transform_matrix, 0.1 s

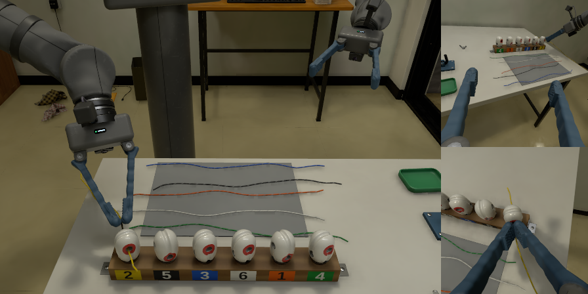R 671 -187 81, 68 7 -73, 10 -100 0, 0. L 444 334 161, 68 -68 -27, -71 -71 0, 124. Camera 1130 -154 520, -79 23 -57, 28 96 0
right matrix: 0.731 0.097 0.676 0.671 0.070 -0.995 0.067 -0.187 0.679 -0.001 -0.734 0.081; gripper: 0.000
left matrix: 0.192 -0.706 0.681 0.444 -0.194 -0.708 -0.679 0.334 0.962 -0.002 -0.273 0.161; gripper: 0.124

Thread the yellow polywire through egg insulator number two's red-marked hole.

right matrix: 0.729 0.098 0.678 0.671 0.072 -0.995 0.067 -0.187 0.681 0.000 -0.732 0.081; gripper: 0.028
